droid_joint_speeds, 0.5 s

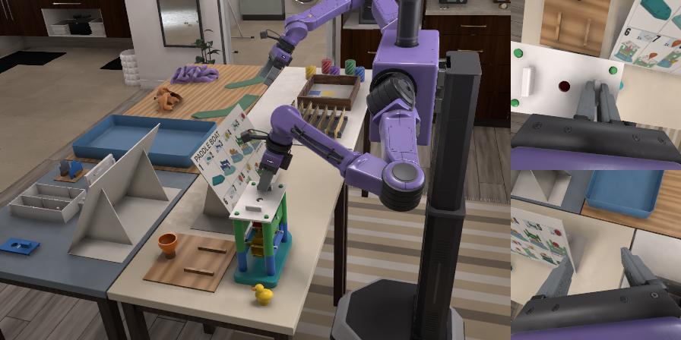R joints 143 53 39 118 83 49 19, 549 -195 324, 52 25 -82, 44 -90 0, 80. L joints 137 114 47 139 36 105 -3, 386 383 231, 34 1 -94, 2 -100 -1, 11. Torso joints 838. Base. Camera -4 1512 963, 30 -81 -50, -95 -30 -7

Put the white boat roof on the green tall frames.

[0.00, 0.00, 0.00, 0.00, 0.00, 0.00, 0.00, 0.15, 0.00, 0.01, -0.01, 0.00, 0.00, -0.02, 0.00, 1.00, 0.000, 0.000, 0.000, 0.000]
